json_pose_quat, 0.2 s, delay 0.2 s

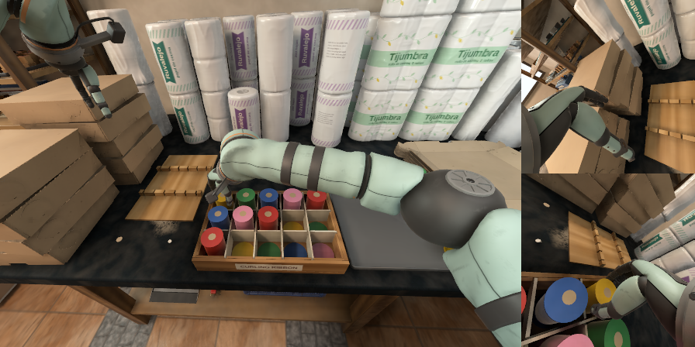R 505 221 72, 0 1 -100, 56 83 1, 41, tips 13 13 105, 18 67 105, 4 67 105. L 504 453 302, -1 0 -100, -50 -86 0, 81, tips 12 10 103, 18 -89 104, 3 -90 105. Base. Head 14 29. Camera 196 25 449, 73 21 -65, 24 -97 -5
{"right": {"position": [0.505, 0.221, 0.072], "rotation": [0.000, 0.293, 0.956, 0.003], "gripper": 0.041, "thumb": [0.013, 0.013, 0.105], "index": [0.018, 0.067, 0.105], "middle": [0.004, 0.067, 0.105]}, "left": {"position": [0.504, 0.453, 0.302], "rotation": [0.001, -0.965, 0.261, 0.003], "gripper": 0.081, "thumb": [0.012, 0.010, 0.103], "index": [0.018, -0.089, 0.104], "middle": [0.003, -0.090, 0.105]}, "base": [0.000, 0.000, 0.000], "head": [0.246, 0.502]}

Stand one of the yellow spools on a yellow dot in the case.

{"right": {"position": [0.504, 0.222, 0.071], "gripper": 0.052, "thumb": [0.013, 0.007, 0.105], "index": [0.018, 0.073, 0.105], "middle": [0.003, 0.073, 0.105]}, "left": {"position": [0.503, 0.453, 0.302], "thumb": [0.012, 0.010, 0.104], "index": [0.018, -0.089, 0.105]}}
